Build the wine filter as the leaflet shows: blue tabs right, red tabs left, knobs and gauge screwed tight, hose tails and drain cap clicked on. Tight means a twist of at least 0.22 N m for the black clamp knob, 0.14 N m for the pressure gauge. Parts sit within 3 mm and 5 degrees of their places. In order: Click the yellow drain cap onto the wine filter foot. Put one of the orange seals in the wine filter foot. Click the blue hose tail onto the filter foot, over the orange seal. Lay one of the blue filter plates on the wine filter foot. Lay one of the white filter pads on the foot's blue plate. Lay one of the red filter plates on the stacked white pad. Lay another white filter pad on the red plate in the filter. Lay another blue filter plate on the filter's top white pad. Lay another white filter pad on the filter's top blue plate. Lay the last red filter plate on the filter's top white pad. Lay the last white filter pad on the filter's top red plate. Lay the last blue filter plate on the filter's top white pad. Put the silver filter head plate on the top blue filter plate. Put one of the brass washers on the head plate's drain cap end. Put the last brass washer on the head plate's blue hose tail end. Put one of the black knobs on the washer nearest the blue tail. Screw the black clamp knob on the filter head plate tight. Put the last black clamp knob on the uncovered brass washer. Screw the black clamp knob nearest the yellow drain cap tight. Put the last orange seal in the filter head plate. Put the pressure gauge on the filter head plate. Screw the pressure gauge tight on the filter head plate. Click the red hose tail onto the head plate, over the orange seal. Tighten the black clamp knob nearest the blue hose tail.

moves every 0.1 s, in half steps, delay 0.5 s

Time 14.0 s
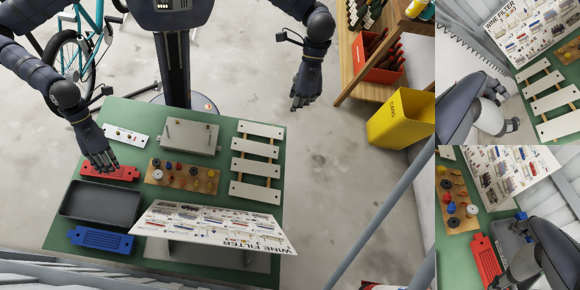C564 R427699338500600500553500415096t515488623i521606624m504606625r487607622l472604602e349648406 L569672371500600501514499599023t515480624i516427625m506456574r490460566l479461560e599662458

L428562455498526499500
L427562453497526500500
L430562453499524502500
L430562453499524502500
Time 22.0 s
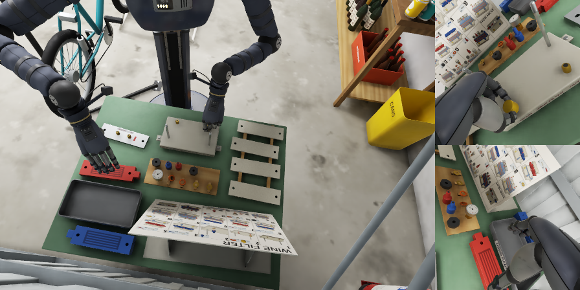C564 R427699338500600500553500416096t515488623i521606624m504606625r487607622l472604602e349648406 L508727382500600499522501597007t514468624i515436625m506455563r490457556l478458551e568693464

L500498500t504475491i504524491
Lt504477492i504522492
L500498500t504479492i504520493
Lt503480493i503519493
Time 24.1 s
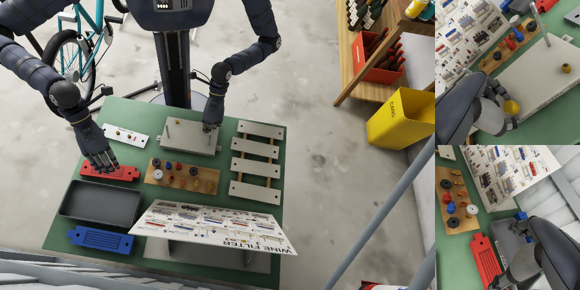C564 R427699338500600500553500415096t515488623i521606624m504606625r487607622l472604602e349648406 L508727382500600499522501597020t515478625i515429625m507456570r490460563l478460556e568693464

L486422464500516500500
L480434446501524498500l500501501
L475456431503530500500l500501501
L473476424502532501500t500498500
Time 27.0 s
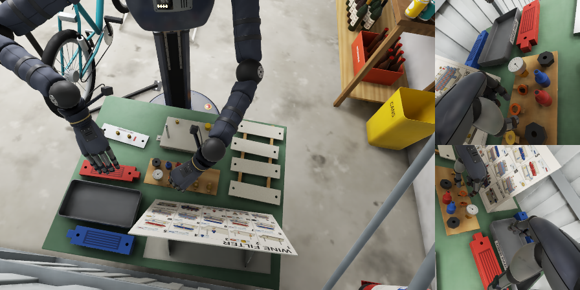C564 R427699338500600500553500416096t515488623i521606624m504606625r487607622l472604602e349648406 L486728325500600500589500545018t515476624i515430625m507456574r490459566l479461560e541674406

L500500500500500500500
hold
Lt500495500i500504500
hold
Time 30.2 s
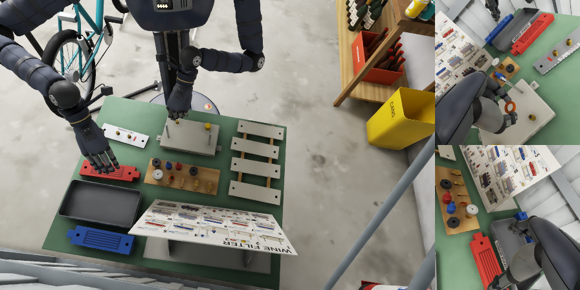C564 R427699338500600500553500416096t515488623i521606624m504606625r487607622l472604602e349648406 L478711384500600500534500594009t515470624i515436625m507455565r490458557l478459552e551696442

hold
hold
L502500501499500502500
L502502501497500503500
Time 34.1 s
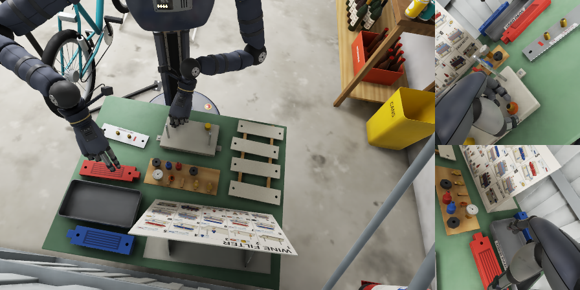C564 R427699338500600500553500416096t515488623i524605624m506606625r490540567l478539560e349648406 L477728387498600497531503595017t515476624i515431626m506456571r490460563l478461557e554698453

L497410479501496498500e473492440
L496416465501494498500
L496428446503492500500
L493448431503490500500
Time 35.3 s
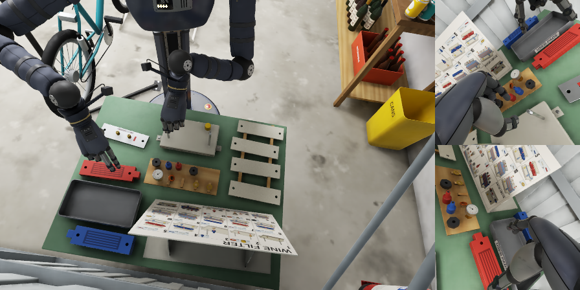C564 R427699338500600500553500415096t515488623i524605624m506606625r490540567l478539560e349648406 L474700360499600499516501599019t515477624i515429626m506456574r490460566l479461560e536692425

L499568473e512494492
L502560486e506502502
L501546496497498500500e501506508
L501528498
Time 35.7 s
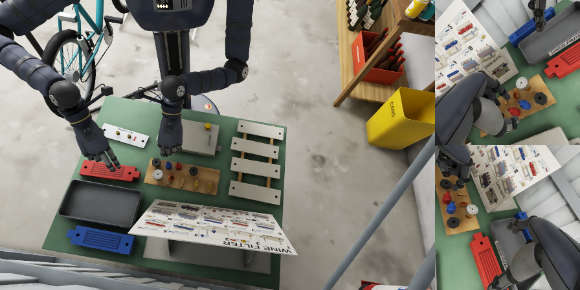C564 R427699338500600500553500415096t515488623i524605624m506606625r490540567l478539560e349648406 L473710345500600501507499600020t515478624i515429626m506456574r490460566l479461560e531689420

L500512500
hold
hold
L500506500
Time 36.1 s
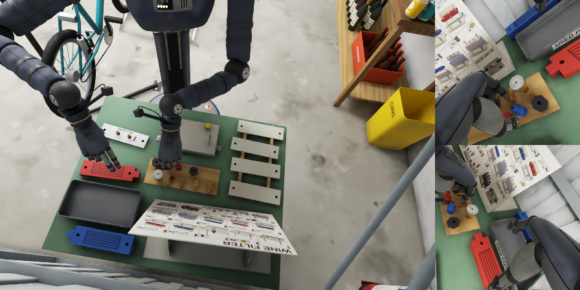C564 R427699338500600500553500416096t515488623i524605624m506606625r490540567l478539560e349648406 L472722341500600500505500600020t515478624i515429626m506456574r490460566l479461560e533688419

L502512501
L500522503
L500528500
L500526500
L500516500502502501500
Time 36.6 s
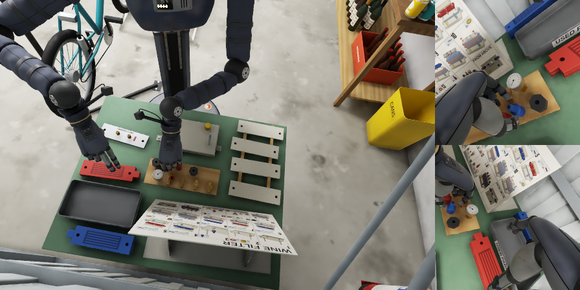C564 R427699338500600500553500416096t515488623i524605624m506606625r490540567l478539560e349648406 L472724341500600499504501600020t515478624i515429626m506456574r490460566l479461560e532689420

hold
L500500500500500500500
L500500500
L500500500t501495500i500506500
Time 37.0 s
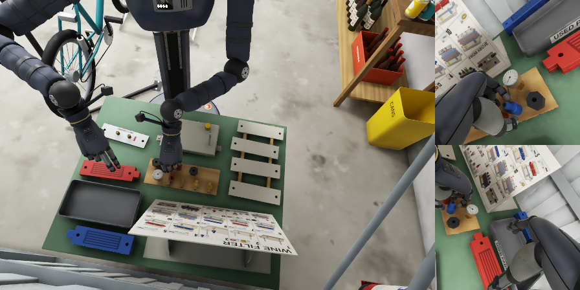C564 R427699338500600500553500415096t515488623i524605624m506606625r490540567l478539560e349648406 L472729341500600500504500600020t515478624i515429626m506456574r490460566l479461560e532690421

hold
Lt500495500i500506500
Lt500496500i500506500
Lt500497500i500506500
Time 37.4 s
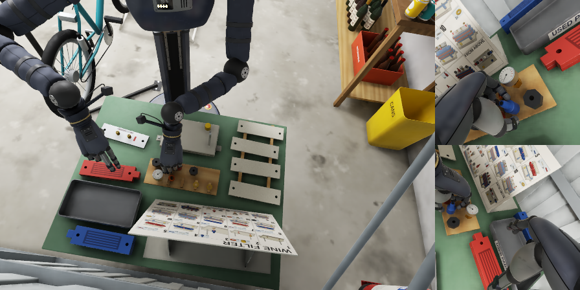C564 R427699338500600500553500416096t515488623i524605624m506606625r490540567l478539560e349648406 L472730341500600500505500600020t515478624i515429626m506456574r490460566l479461560e532690421

Lt500498500i500504499
Lt501492498i502509497m500501498r500500498l500499499
Lt501485496i502514495m500500497r500500497l500500497
Lt501483495i502515495m500500497r500500497l501500497
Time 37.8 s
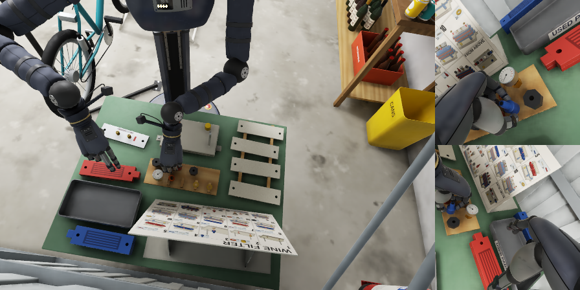C564 R427699338500600500553500416096t515488623i524605624m506606625r490540567l478539560e349648406 L472731341500600500505500600012t515472624i515435626m506456574r490460566l479461560e532690421

Lt502482495i503516495m500500497r500500497l501499497
L500492500t502488497i502511497m500500497r500500497l501499497
L502478501t502491498i501508498m500500497r500500497
L502454504m500500497r500500497l500500498
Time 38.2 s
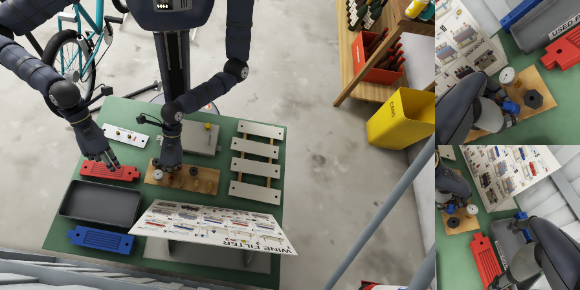C564 R427699338500600500553500416096t515488623i524605624m506606625r490540567l478539560e349648406 L472730341500600500505500600010t515472624i516438625m506456573r490460565l479461559e532690421

L501428508m500500497r500499497l500500498
L501410517500502500500m500500497l500500498
L504406529500504500500i501510497m500500497r500499498l500499498e513488485
L505412544501506498500t502488497i502512496e518492489
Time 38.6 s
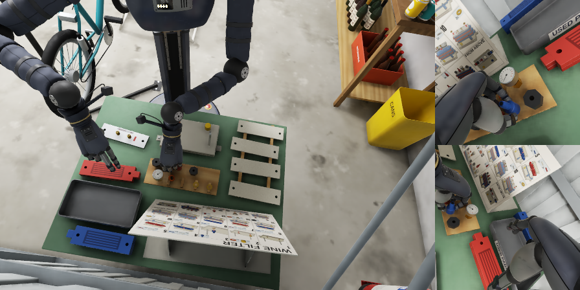C564 R427699338500600500553500416096t515488623i524605624m506606625r490540567l478539560e349648406 L472729341500600500505500600009t514471624i516438626m507456569r490460561l479460555e532689421

L506422561501506498500t502486496i502513495m500499498r499499499e515498497
L507438575500508500500t502485496i502515495l500499499e517506511
L508456589502510501500t502483495i502516495r500499499e520512523
L510478596503510500500t503481494i503518494r500499499
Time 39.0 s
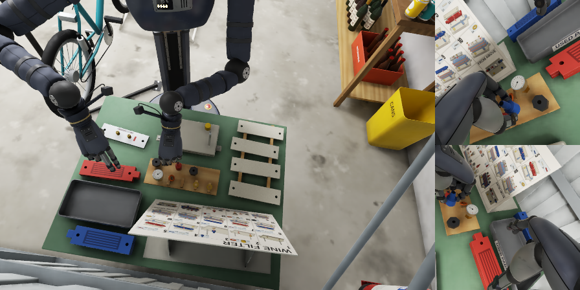C564 R427699338500600500553500416096t515488623i524605624m506606625r490540567l478539560e349648406 L473713344499600500506500600009t515471624i516438626m507456565r490459558l479460552e534688419

L510496596501510498500
L509516592501510498500
L506536582503510500500
L505552568503508500500
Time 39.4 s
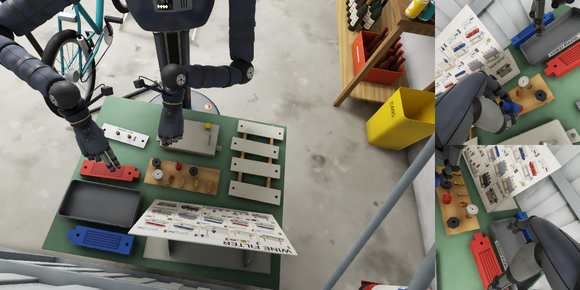C564 R427699338500600500553500416096t515488623i524605624m506606625r490540567l478539560e349648406 L474699355500600499510501599009t515471624i515439625m507455563r490458556l478459551e537688419

L505566549t502484496i503515495
L504572532500504500500t501490497i501510497r500499500e534510550
L503572521t501492498i501508498e530506542
L501562511e521504531
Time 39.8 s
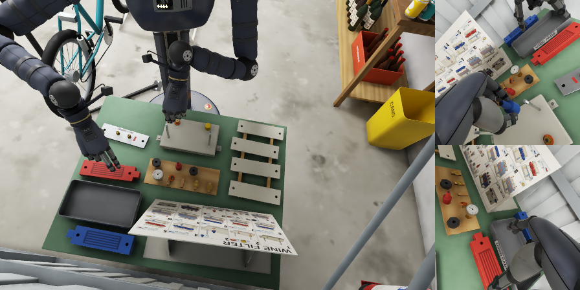C564 R427699338500600500553500416096t515488623i524605624m506606625r490540567l478539560e349648406 L476698377500600499518501598009t515470624i515438626m507455563r490457556l478458551e544694431

L500544506
L502524501502500501500
L500510500
L500502500500500500500
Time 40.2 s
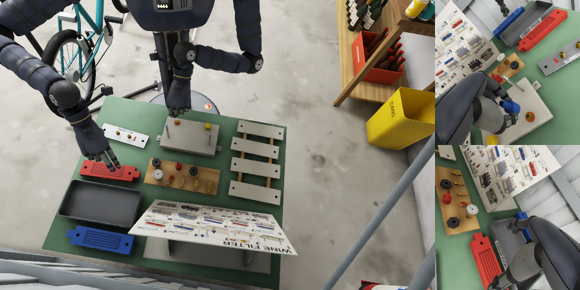C564 R427699338500600500553500416096t515488623i524605624m506606625r490540567l478539560e349648406 L477712386500600500522500598009t515471624i515438626m507455563r490457556l478458551e551696442

hold
hold
Lt502487497i502513496l500500501
L500502500t502485496i503516495
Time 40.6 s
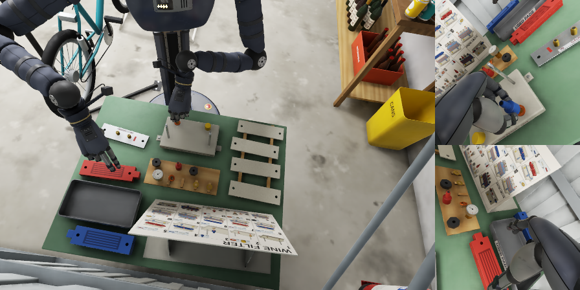C564 R427699338500600500553500416096t515488623i524605624m506606625r490540567l478539560e349648406 L478721387499600500522500597010t515471624i515438626m507455563r490457556l478458551e553697445

L501506498499500502500t502484495i503517494
L501508498496500502500
L501510498
L503512500
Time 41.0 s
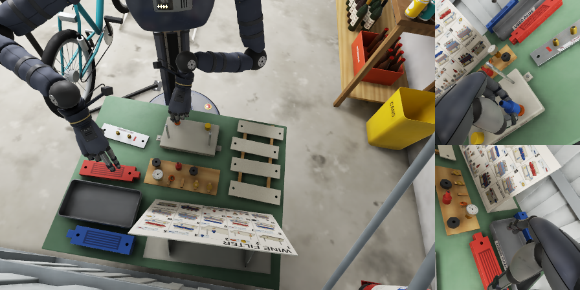C564 R427699338500600500553500416096t515488623i524605624m506606625r490540567l478539560e349648406 L477721387500600500522500598009t515471624i515438626m507455563r490457556l478458551e553697445

L501512498
L500512500
L499512502
L499510502
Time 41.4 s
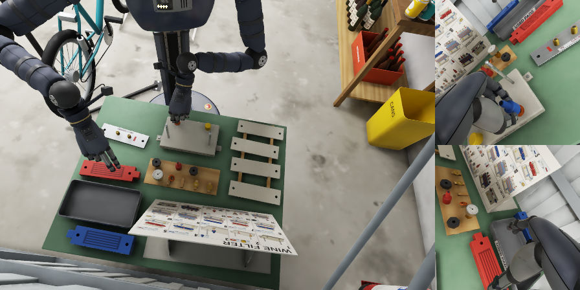C564 R427699338500600500553500416096t515488623i524605624m506606625r490540567l478539560e349648406 L478722387499600498522502597009t515470624i516439626m507455563r490457556l478458551e554697446

L500510500
L500510500
L502510501t503482495i502517494l501500500
L502510501t503478493i503520492
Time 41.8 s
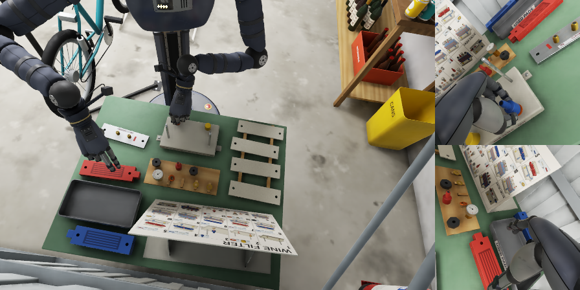C564 R427699338500600500553500416096t515488623i524605624m506606625r490540567l478539560e349648406 L478725387499600498522502597009t515470624i516439626m507455563r490457556l478458551e554697447

Lt504475491i504524490
L502510501t504472490i504526489
Lt504469488i505529487
Lt505466486i506532485
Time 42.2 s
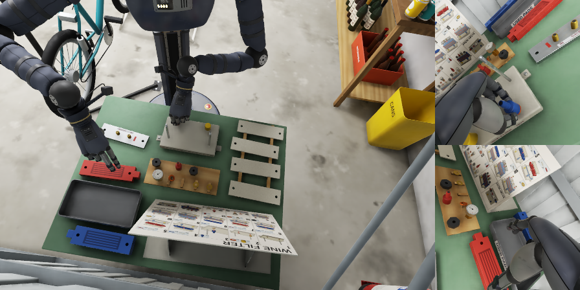C564 R427699338500600500553500416096t515488623i524605624m506606625r490540567l478539560e349648406 L478726387499600498522502597009t515470624i516439625m507455563r490457556l478458551e554697448

Lt504469487i504530486
L500504500500500500500t504473490i504527489
L502496501t504476491i504524490
L500496500t504478492i503522491
Lt502479493i500522491
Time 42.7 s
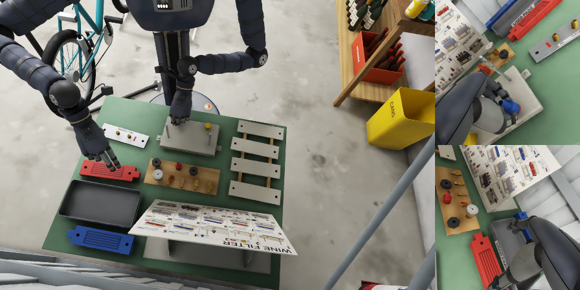C564 R427699338500600500553500416096t515488623i524605624m506606625r490540567l478539560e349648406 L478726387498600498522503597008t515470624i516439625m507455563r490457556l478458551e554697448

L496498502t501480493i498521491
Lt503483495i502517494
Lt504481494i503519493
Li503518493
Lt503485495i502515495
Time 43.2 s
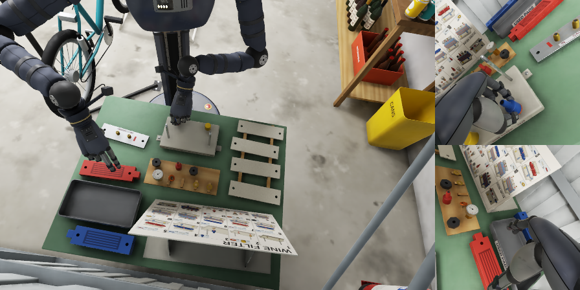C564 R427699338500600500553501416096t515488623i524605624m506606625r490540567l478539560e349648406 L478726387498600498522502598008t517470624i518439626m507455563r490457556l478458551e554697448

Lt501494499i501506499
Lt500501500i500499500
Lt500502500i500498500
Lt500503500i500497500
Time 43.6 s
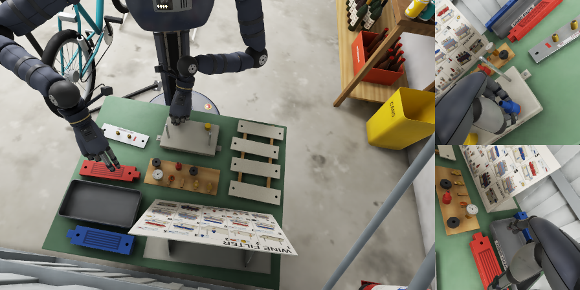C564 R427699338500600500553500415096t515488623i524605624m506606625r490540567l478539560e349648406 L478726387498600498522503597008t515470624i515439626m507455563r490457556l478458551e554697448

Lt500504500i500497500
Lt500506500i500493500m500499503r500500503l500500502
Lt500503500m500501507r500502506l501502505
Lm500502508r500504505l500501503
Lm499502507r500502505l500502505
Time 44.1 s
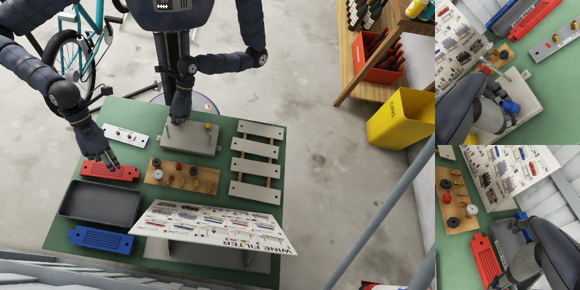C564 R427699338500600500553500415096t515488623i524605624m506606625r490540567l478539560e349648406 L478725387498600498522503597012t515473624i515436626m507455563r490457556l478458551e554697448

R501500498500502500500t500503501i500494501m500497500 L500498500m499500505r500500502l500501504
R500504487500506500500t500511501i500485501m500488500 L503490500m500500502r500500502l501501503
R498508472500510500500t500512501i500486500m500488500 L507482501t500502500i499498499m500500501r500500502
R497518445500518500500t500512500i500489500m500488500 L524474500t500511500i499490499m500500501r500500502l500500501
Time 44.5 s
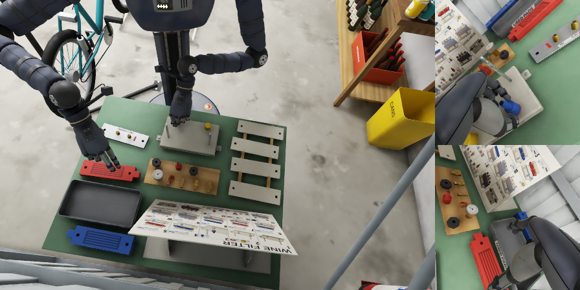C564 R427699338500600500553500416096t515488623i524605624m506606625r490540567l478539560e349648406 L478725387498600498522503597020t515477624i515429626m507455568r490458560l479459555e554697448

R498526422500526500500t500511500m500489500 L547468498t501514500i500486500r500500502l500500501
R500530408500530500500t500505500i500496500m500497500r500500499 L575478495501498498500t500511500
R499530402499532502500t500518499i499489499m500492499r500500497l501501498 L596492495e583464523
R499530402499534502500t500504500i500499500m500498500r500500499l501500500 L606502496t500502500e595454534
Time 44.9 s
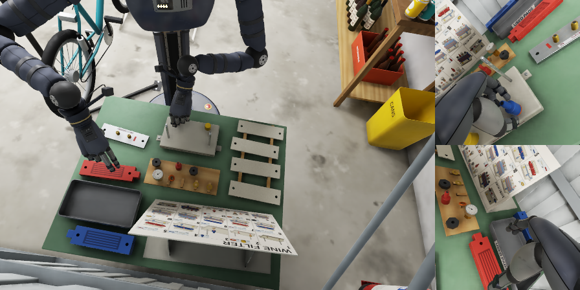C564 R427700336500600500551500414086t515495625i524594626m506598625r490540567l478539560e351650405 L478724387498600498522503597020t515477624i515428626m506457573r490460564l479461559e555697448

R496532402499534502500t500499500r500500501 L608504497500498500500e594446541
R496532402497534500500l500500501 L609506498
R496532402497534500500t500496500 L609506496
R498532401497534500500 L609508496503498500500
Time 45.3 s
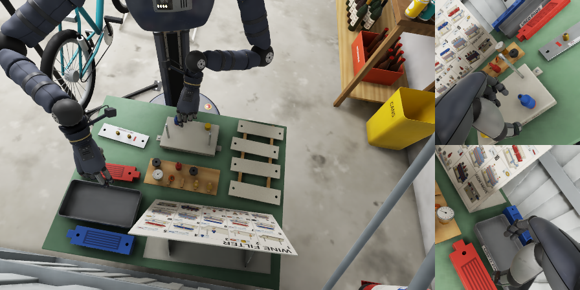C564 R426705319500600501534501406065t515507624i524585625m506588625r490540566l478539560e361659396 L490719386499600498521502598040t515490624i515415626m506457574r490460566l479461560e567692450

R498532401497532500500 L610506497
R497534414499528502500 L610506497
R497534432499524502500 L609506498500498500500
R498528459497516500500 L608508497
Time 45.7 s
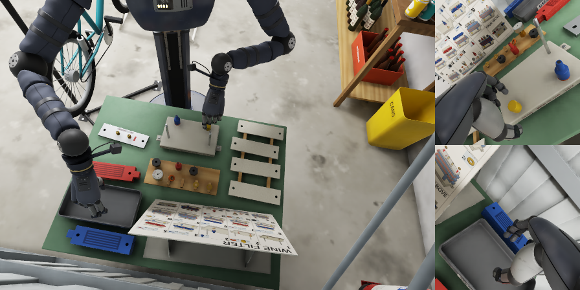C564 R425711301500600501513501401060t515510624i524585625m506585625r490540566l479539560e373663389 L510720385499600498520502598041t515492624i515414626m506457574r490460566l479461560e581683457

R499520483 L606508496501498498500
R497512495 L593512498
R498506499499500502500 L575516498
L548520499500498500500
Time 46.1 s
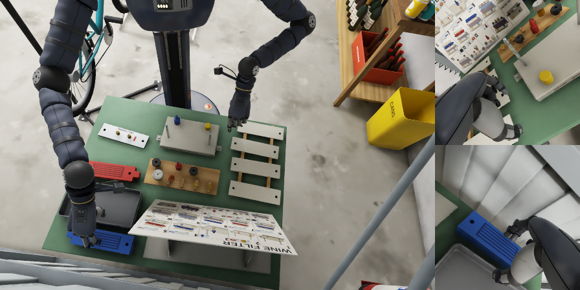C564 R425720279501600502488502401062t515508624i524585625m506585625r490540566l479539560e397663375 L537721384499600499520501598041t515492624i515414626m506457574r490460566l479461560e599663468

L524518500
L507512501
hold
hold
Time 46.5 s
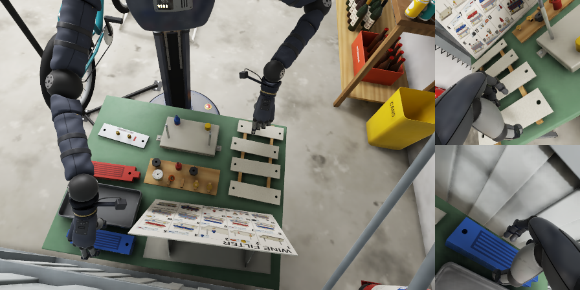C564 R425723275501600500483501401062t515508624i524585625m506585625r490540566l479539560e401662374 L556723384500600500519500598041t515492624i515414626m506457574r490460566l479461560e604653472

hold
hold
hold
R500498500
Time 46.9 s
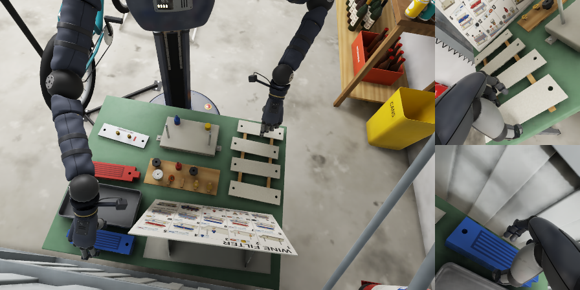C564 R425723275500600500483500401062t515508624i524585625m506585625r490540566l479539560e401662374 L563727383500600500518500598041t515492624i515414626m506457574r490460566l479461560e605651473

R501498498
hold
hold
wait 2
Lt500504501i501495501m500499510
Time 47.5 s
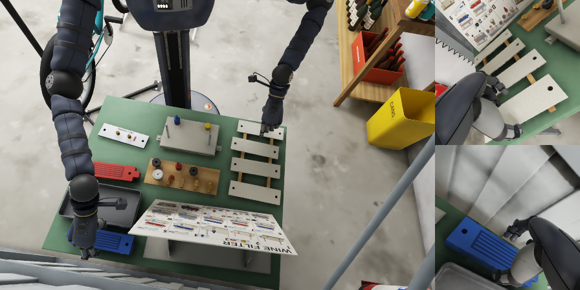C564 R425723275500600500483500401062t515508624i524585625m506585625r490540566l479539560e401662374 L563727383500600500518500598041t515492624i515414626m506457574r490460566l479461560e605651473

Lt500511500i504488500m499489531
Lt500517499i506486499m499460546
Lt500516498i506486498m500447538
Li505491498m501457518
Lm501475502
